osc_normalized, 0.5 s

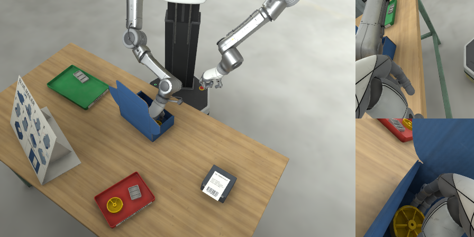R 719 -90 819, 0 -1 -100, 78 -63 0, 60, tips 12 10 134, 26 86 135, 7 86 135, -11 46 60. L 542 183 949, 2 18 -98, 10 98 18, 21, tips 15 -25 122, 17 -77 123, 7 -47 80, -11 -44 71. Base. Camera 1565 36 2052, -59 -1 -81, -7 100 4

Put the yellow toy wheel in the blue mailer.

[0.000, -0.002, -0.009, 0.000, 0.000, 0.000, -0.25, -0.009, -0.120, 0.007, 0.006, 0.065, 0.003, 0.000, 0.059, 0.010, 0.000, 0.000, 0.000, 0.000, 0.000, 0.000, 0.000, 0.000, 0.000, 0.60, 0.000, 0.000, 0.000, 0.000, 0.000, 0.000, 0.000, 0.000, 0.000, 0.000, 0.000, 0.000, 0.000, 0.000, 0.000]
